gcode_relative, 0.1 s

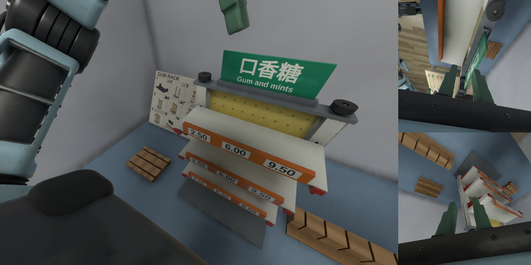R 354 -223 423, 23 36 -91, -75 66 7, 28. L 468 113 504, -1 -44 -90, 100 -1 -1, 28. Base. Head 29 43. Camera 209 39 521, 64 35 -69, 48 -88 0

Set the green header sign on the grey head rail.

T2 G91 G1 X-15.7 Y17.8 Z0.1 A-0.3 B-0.1 C-0.1 S27.9
